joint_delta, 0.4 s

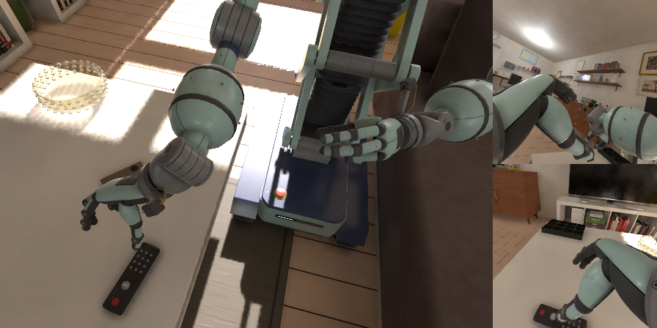R joints 36 10 -11 53 -32 -75 117, 654 -404 241, 45 -12 -88, -15 -99 6, 84, tips 15 -2 124, 24 97 126, 6 96 125, -10 40 66. L joints 14 24 -47 103 -14 4 92, 457 -72 402, 17 -95 -27, -81 3 -59, 90, tips 15 6 124, 24 -99 125, 6 -99 125, -10 -40 67. Torso joints 260. Camera 799 -153 761, -57 -8 -82, -23 97 7

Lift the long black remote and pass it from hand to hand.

R498501502511501494494501t500500499i500500500m500500500r500501500 L502502498507505493497501t500500500i500500500m500500500r500500500 T457
